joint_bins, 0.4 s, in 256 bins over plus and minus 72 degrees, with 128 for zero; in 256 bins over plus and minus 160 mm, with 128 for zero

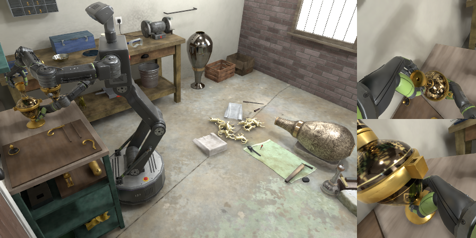R joints 33 11 -65 75 -34 -52 155, 600 14 841, 65 61 -45, 68 -73 0, 34, tips 15 20 124, 24 68 125, 7 69 125, -10 43 56, -22 42 51. L joints 93 17 -82 80 61 -79 56, 599 15 1097, -1 1 -100, -99 13 1, 47, tips 16 -16 124, 22 -78 125, 4 -79 125, -12 -73 122, -28 -75 109. Torso joints 470. Base. Camera -20 1547 1785, -19 -79 -58, -97 24 0

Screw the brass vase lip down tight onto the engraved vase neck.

128 128 128 127 127 128 128 50 128 128 128 128 128 128 128 128 128 128 128 128 128 128 128 121 133 140 112 170 145 29 85 128 127 128 128 129 128 129 130 128 128 130 128 128 130 128 130 128 128 128
